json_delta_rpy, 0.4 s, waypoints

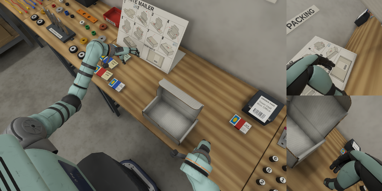R 441 -171 952, -1 0 -100, 100 2 -1, 24, tips 13 21 104, 18 57 105, 3 58 105. L 589 374 963, 32 -14 -94, -81 46 -35, 77, tips 13 5 105, 18 -84 105, 3 -84 105. Base. Camera 238 -137 1678, 29 38 -88, 69 -72 -8

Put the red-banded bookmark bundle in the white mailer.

{"right": {"position": {"x": 0.0, "y": 0.0, "z": -0.2}, "grip": 0.30, "thumb": {"thumb_x": 0.1, "thumb_y": 0.1, "thumb_z": 0.0}, "index": {"index_x": 0.0, "index_y": 0.2, "index_z": 0.0}, "middle": {"middle_x": 0.0, "middle_y": -0.2, "middle_z": -0.1}}, "left": {"position": {"x": 27.9, "y": 53.5, "z": -13.1}, "rotation": {"roll": 8.8, "pitch": 18.8, "yaw": 21.3}, "grip": 0.96, "thumb": {"thumb_x": 0.4, "thumb_y": 0.0, "thumb_z": -0.7}, "index": {"index_x": -0.1, "index_y": 0.4, "index_z": -0.1}, "middle": {"middle_x": -0.4, "middle_y": -0.7, "middle_z": 0.1}}, "base": {"forward": 0.1, "left": 0.0, "turn_left": 0.0}}
